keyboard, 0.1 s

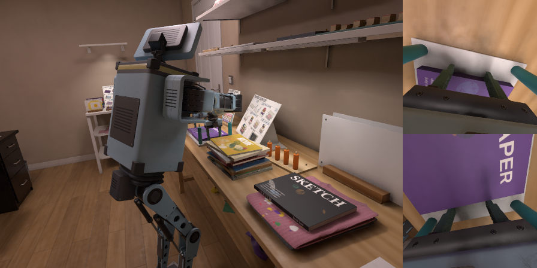R 51 503 1443, 2 100 -4, 95 -1 31, 70. L -43 503 1728, -1 100 2, 95 0 31, 70. Base. Camera 535, -2 31 95, 100 7 0

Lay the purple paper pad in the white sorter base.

R> d1 s3 L> a2 r1 w5
